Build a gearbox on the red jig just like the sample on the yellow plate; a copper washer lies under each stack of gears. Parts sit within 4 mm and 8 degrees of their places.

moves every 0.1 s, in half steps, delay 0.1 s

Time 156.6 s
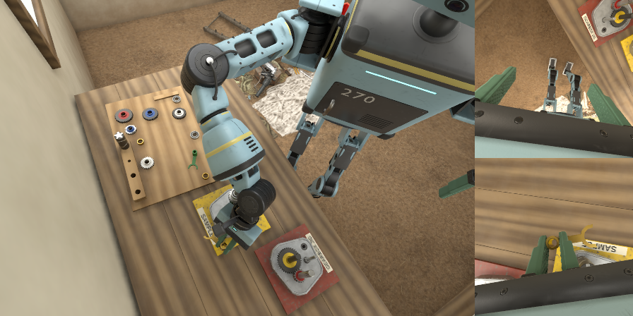C561 R508685278469587461422500563017e491606361 L629616291500600501406500534110e699594287

R587482482500466500500e518490477
R590480485500466500500e521490476
R593478488500464500500e522486477
R595478494500464500500e522488477
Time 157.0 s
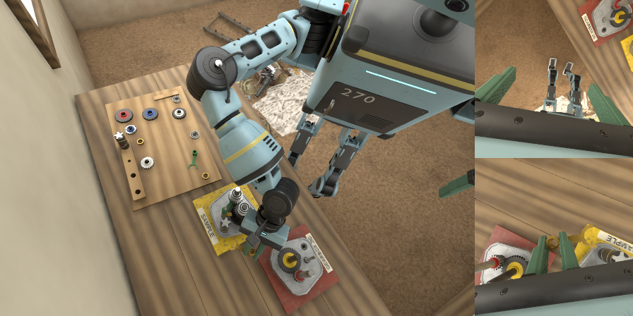C561 R527681274480587454408500540017e496604356 L629616291501600501406500534110e699593287

R600480498500466500500e526488474
R603480501500466500500e529488471
R607480503501468498500e534488471
R607486507501472498500e540492466
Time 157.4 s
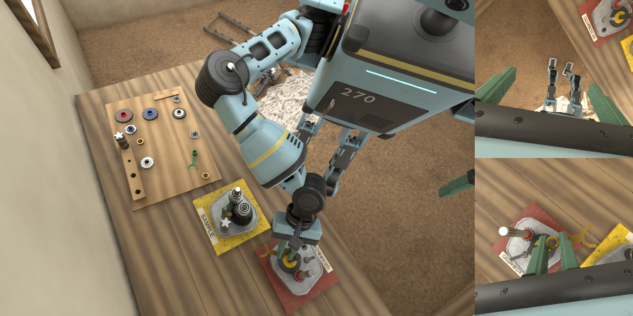C561 R552676273494587450401500511017e504600348 L629616291501600501406500534110e699593287

R604494510498476499500e545496464
R599508512500482500500
R581518509500490500500
R555532507
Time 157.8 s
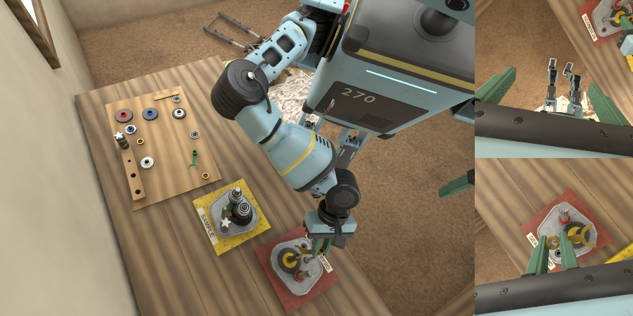C561 R572675275502587450400500496017e511600342 L630616291501600501406500534110e699593287

R528532505
R510524502
R502512501
hold
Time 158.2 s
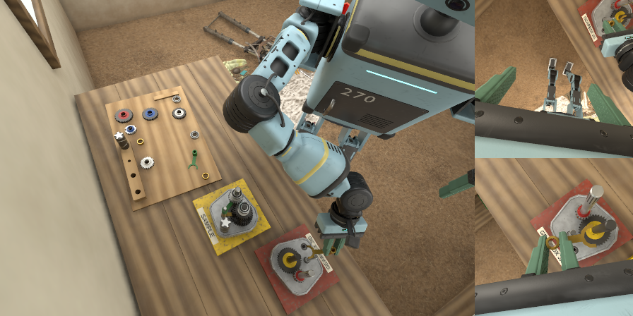C561 R580681276502587450400500495017e516605338 L630616291500600501406500534110e699593287

hold
R500500500
R498500499
R494500493
R486500488
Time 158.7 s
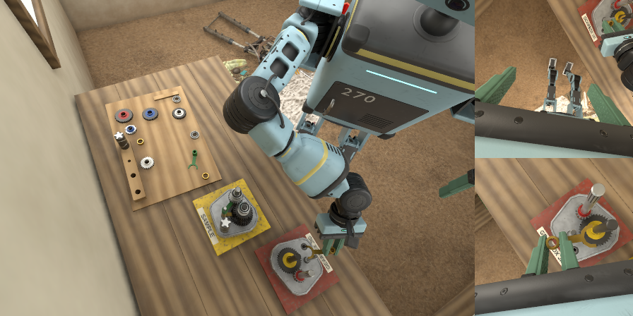C561 R580682275503587450400500495017e516605338 L630616291500600501406500534110e699593287

R474502485
R467502486e485494509
R471504492
R480504496
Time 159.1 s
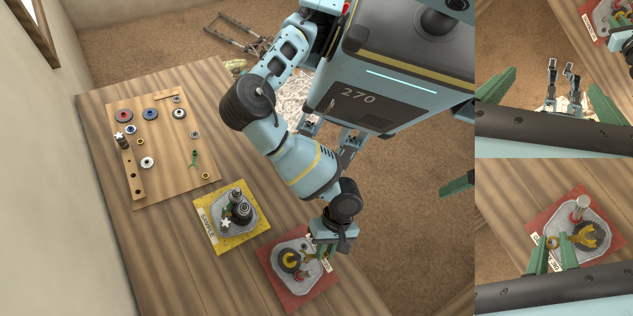C561 R574682272503587450400500495017e514605339 L629616291500600501406500534110e699593287

R489510500
R498512499
R500512500
R502510501
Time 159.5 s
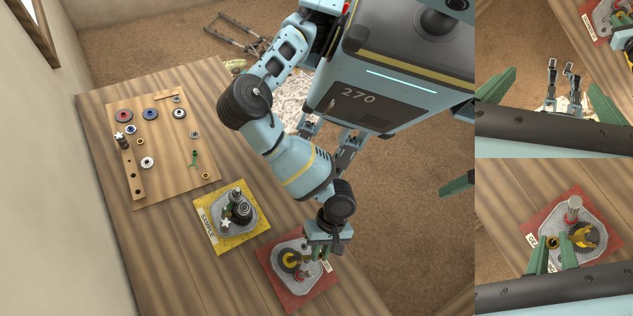C561 R572685272503587450400500495017e513607340 L630616291500600501406500534110e699593287

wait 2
R500500500
hold
R500502500
R500508500
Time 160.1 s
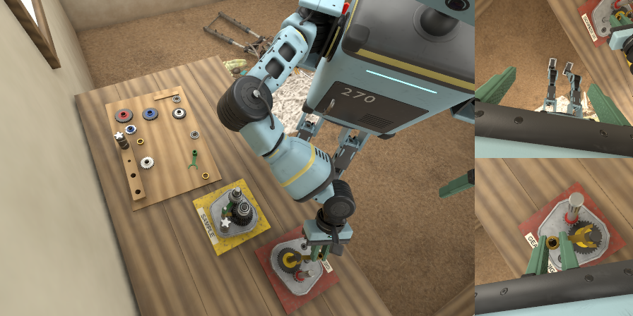C561 R572686272503587450400500495017e513607340 L630616291500600501406500534110e699593287

R500520500
R500540500
R500554500500502500500e510532496
R500552500e510530496
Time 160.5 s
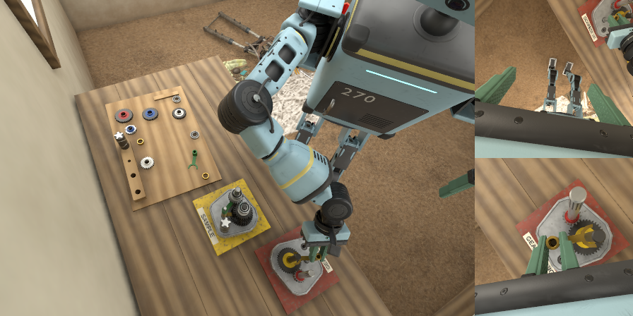C561 R572691272502587450400500495017e514611340 L630616291500600501406500534110e699593287

R502544501e508528497
R502532501e505522498
R500518500e502512501
R500508500e502504501
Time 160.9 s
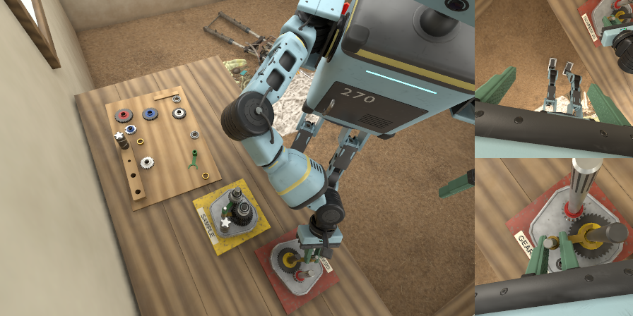C561 R572701272502587450400500496017e516617339 L629616291500600501406500534110e699593287

hold
hold
R500500500500500500510
hold
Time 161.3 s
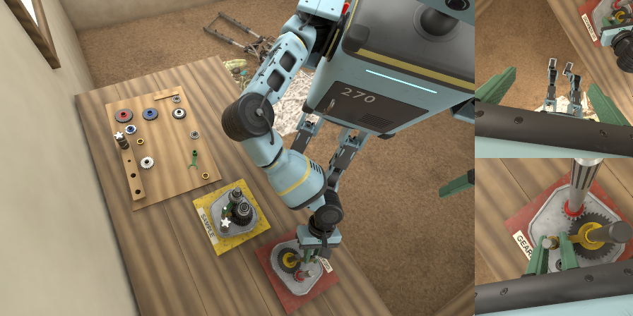C561 R572702273502587450400500496017e516617339 L629616291500600501406500534110e699593287

hold
hold
R500498500
R498486499
R498468499
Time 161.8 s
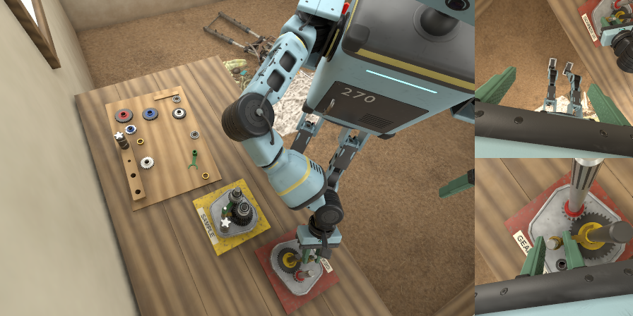C561 R572701273502587450400500496027e516616339 L630616291500600501406500534110e699593287

R500442500
R499418502e484444507
R486410507e477436514
R471416518500502500500e466442525
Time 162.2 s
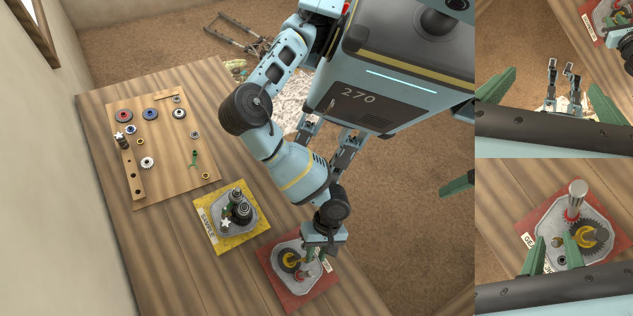C561 R572689273502587450400500496027e514609340 L629616291500600501406500534110e699593287

R445434534500512500500e452454539
R425456547500520500500e439468553
R413472555500528500500e439480559
R409484558502532501500e443488561
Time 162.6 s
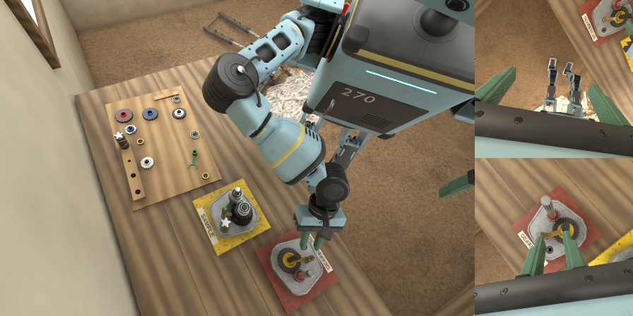C561 R558673281497586449400500506027e500598352 L629615291500600501406500534110e699593287

R409494558502534501500e447494561
R410498556500534500500e451498562
R413502555500534500500e455500564
R416504557502536501500e460504561
